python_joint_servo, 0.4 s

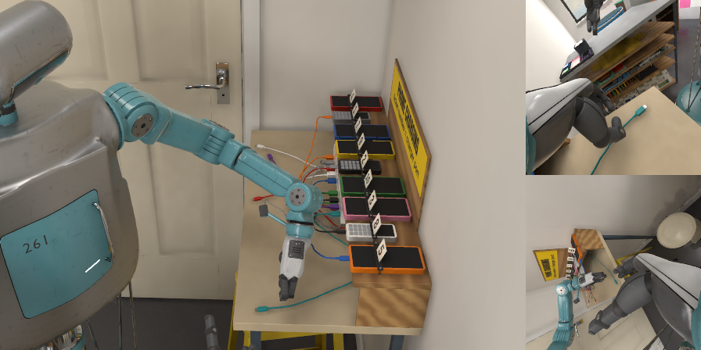R joints 55 7 -64 57 -60 63 -124, 433 124 201, -59 78 21, 35 48 -80, 96, tips 15 -12 123, 21 106 124, 4 106 125. L joints -11 53 6 96 88 -67 -53, 333 390 49, -13 -12 -99, -67 74 0, 7, tips 18 -31 106, 18 -62 108, 6 -43 74. Torso joints 416. Base. Camera 986 -414 1072, -55 62 -56, 75 67 0
right.servo_j([0.953, 0.129, -1.118, 0.987, -1.039, 1.093, -2.167])
right.gripper.move(0.096)
right.move_thumb(0.015, -0.012, 0.123)
right.move_index(0.021, 0.106, 0.124)
right.move_middle(0.004, 0.106, 0.125)
left.servo_j([-0.192, 0.917, 0.108, 1.671, 1.542, -1.174, -0.927])
left.gripper.move(0.007)
left.move_thumb(0.018, -0.031, 0.106)
left.move_index(0.018, -0.062, 0.108)
left.move_middle(0.006, -0.043, 0.074)
torso.move(0.416)
base.move(0.000, 0.000, 0.000)

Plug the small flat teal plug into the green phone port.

right.servo_j([0.953, 0.130, -1.118, 0.990, -1.039, 1.093, -2.167])
left.servo_j([-0.237, 0.891, 0.118, 1.702, 1.503, -1.124, -0.886])
left.gripper.move(0.006)
left.move_index(0.018, -0.062, 0.107)
